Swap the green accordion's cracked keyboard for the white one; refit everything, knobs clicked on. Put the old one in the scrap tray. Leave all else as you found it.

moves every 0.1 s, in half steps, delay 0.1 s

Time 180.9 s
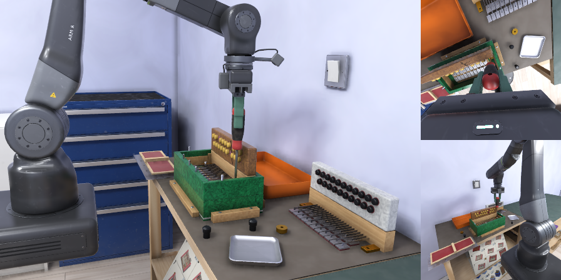C513 R514542464500600501513501401031e433439462

R501506502498392501500
R499506498500394500500
R500506500500392500500
R496506501499392498500
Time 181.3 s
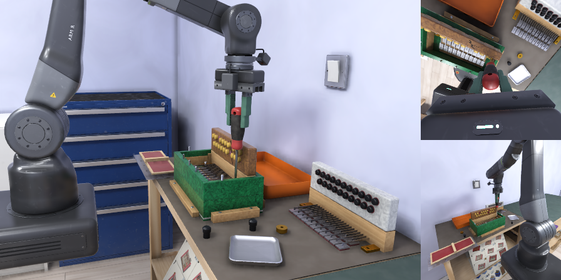C513 R514542464500600501574500433031e433439462

R497506500499392498500
R499506498500394500500
R501506502498394501500
R498506504497392500500
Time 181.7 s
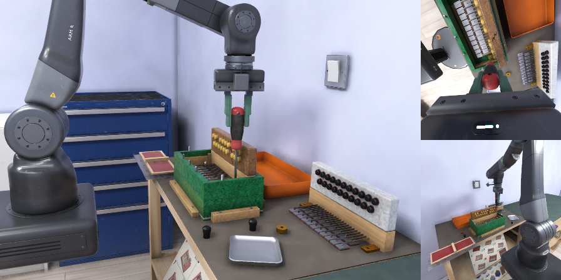C513 R514542465500600501599500516031e433439462

R496506501499392498500
R497506500500394500500
R499506498500394500500
R499506498500392500500
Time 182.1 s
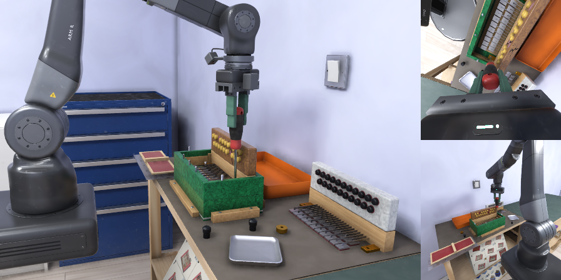C513 R514542465500600500557500582031e433439462

R499506498500400500500
R499506498500438500500
R499506498500476500500
hold
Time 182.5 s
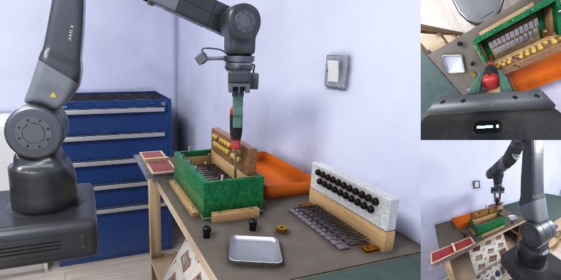C513 R514542465500600501504499600031e433439462

hold
R498496501
R498488504497506500500
R501488502498544501500
R500492500500584500500
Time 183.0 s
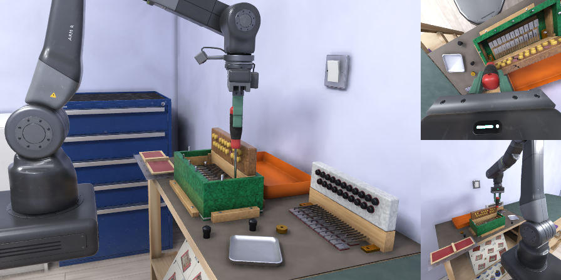C513 R514541465500600500504500600031e432438462

R499498498500602500500
R497498500500604500500
R499498498500604500500
R499498498500606500500
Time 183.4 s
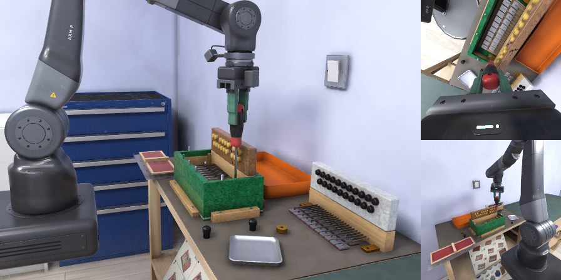C513 R514540465500600500568500573031e432438462

R499500498500606500500
R497500500500604500500
R496498498500604500500
R497498500500606500500
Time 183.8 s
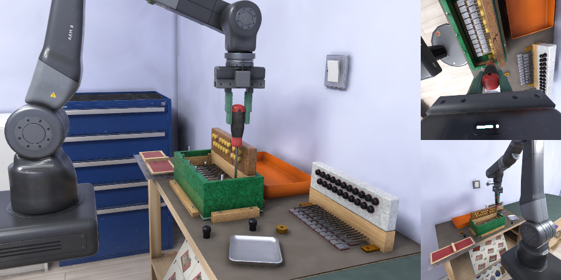C513 R514540465500600500600500502031e432438462

R497498500500606500500
R497498500500604500500
R497498500500604500500
R497500500500606500500
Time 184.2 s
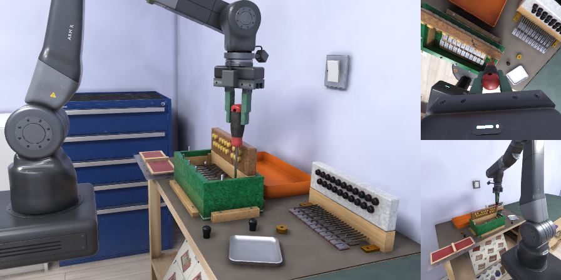C513 R514540464500600500571500430031e432438462

R497500500500606500500
R497498500500606500500
R498498501500604500500
R498498501500604500500
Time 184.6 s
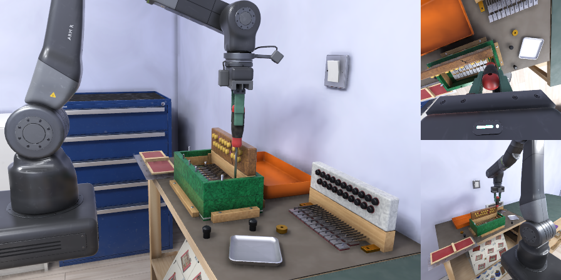C513 R514540464500600500498500400031e432438462

R498498501500606500500
R496498498502606499500
R496500498502604499500
R497498500500604500500
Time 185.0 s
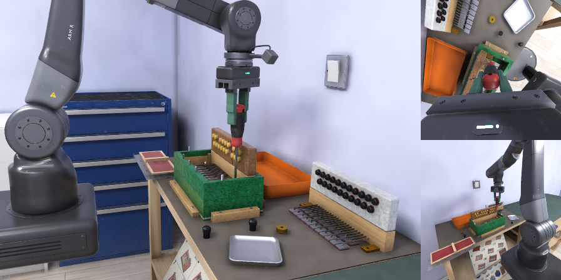C513 R514540465500600500434500425031e432438462

R498498501500606500500
R498500501500598500500
R498508501500560500500
R498514501500514500500
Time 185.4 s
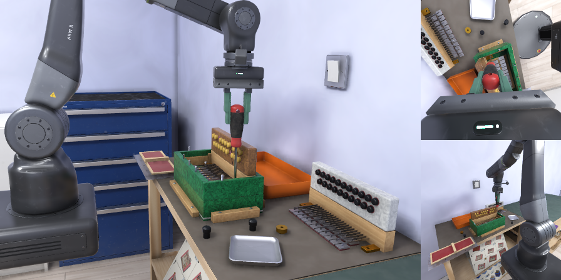C513 R514540464500600500400500503031e432438462

R500510500500460500500
R499506498500416500500
R499506498500396500500
R499506498500394500500
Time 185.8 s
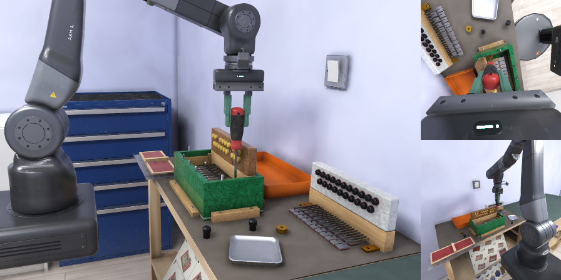C513 R514542464500600500402500480031e433438462

R499506498500394500500
R499506498500394500500
R499506498500392500500
R499506498500392500500
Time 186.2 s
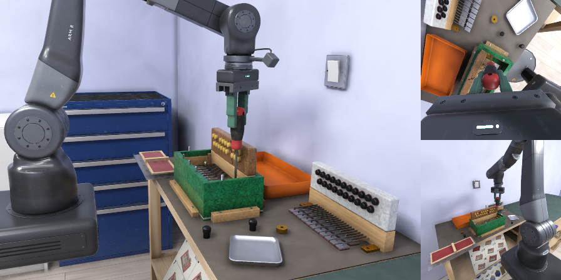C513 R514542464500600501446501416031e433439462

R498506504497394500500
R500506503497394500500
R499506498500392500500
R500506497501394502500
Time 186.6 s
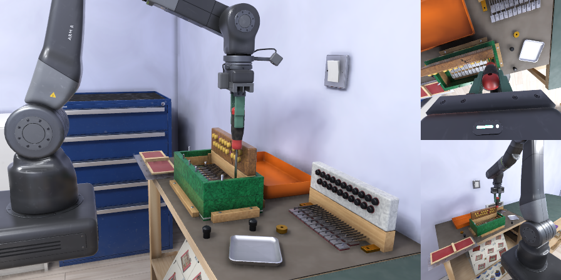C513 R514542465501600500523500403031e433439462

R499506498500394500500
R498504504497392500500
R498506504497392500500
R499506498500394500500
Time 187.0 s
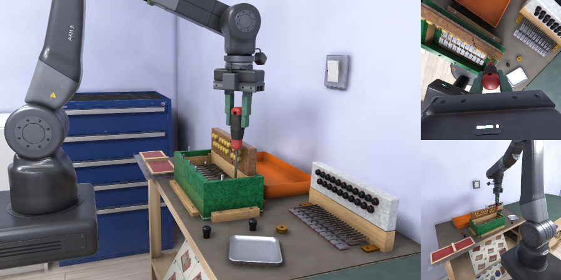C513 R514542465500600500586500449031e433439462

R500506497501394502500
R499506498500394500500
R496506501499394498500
R496506501499392498500
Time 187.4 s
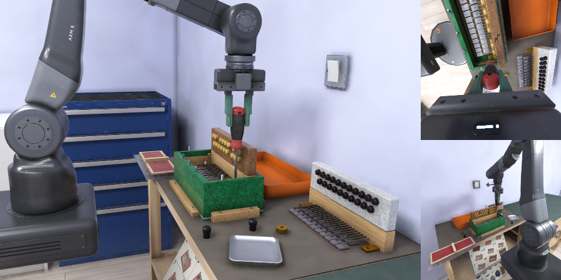C513 R514542465500600501596500527031e433439462

R500506503498392501500
R500506503498394501500
R497506500500394500500
R497506500500400500500
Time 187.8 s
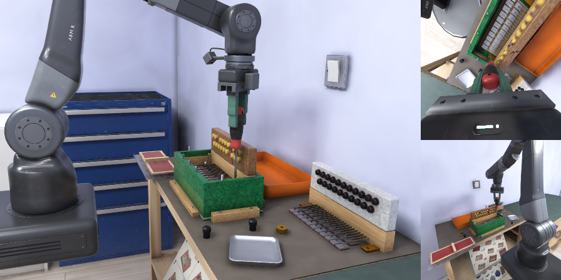C513 R514542465500600500548500588031e433439462

R497506500500438500500
R497506500500478500500
R497506500500494500500
hold
